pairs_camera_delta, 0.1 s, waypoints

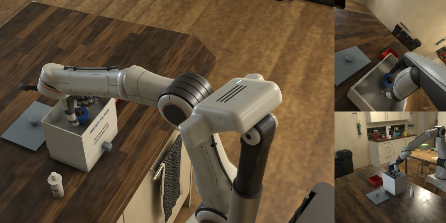R -282 6 1570, 2 71 71, 22 -69 69, 29, tips 22 31 177, 21 101 178, 9 61 96, -14 57 86, -29 57 78. Base. Camera 1279, 0 -70 -71

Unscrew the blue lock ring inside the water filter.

position x=+1 y=+0 z=+0 rotation rx=+0.1 ry=-24.7 rz=-23.3 grip=-15 thumb thumb_x=+1 thumb_y=+21 thumb_z=-4 index index_x=+3 index_y=-19 index_z=-4 middle middle_x=+0 middle_y=+1 middle_z=-6 ring ring_x=-1 ring_y=+2 ring_z=-6 little little_x=-1 little_y=+2 little_z=-5 | base forward=-1 left=+0 turn_left=+0.0
